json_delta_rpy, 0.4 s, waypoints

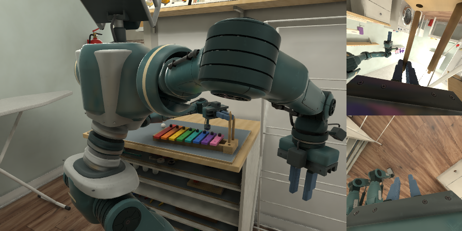R 189 -499 125, 0 0 -100, -21 -98 0, 23. L 446 -112 166, -28 -96 0, 96 -28 1, 10. Base. Camera -348 -666 460, 63 72 -29, 75 -66 -2

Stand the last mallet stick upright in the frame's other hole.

{"right": {"position": {"x": 0.0, "y": 0.3, "z": -0.1}, "rotation": {"roll": 0.0, "pitch": 0.3, "yaw": 0.6}}, "left": {"position": {"x": 0.4, "y": -1.9, "z": -7.2}, "grip": 0.00}, "base": {"forward": -0.1, "left": -0.4, "turn_left": -0.1}}
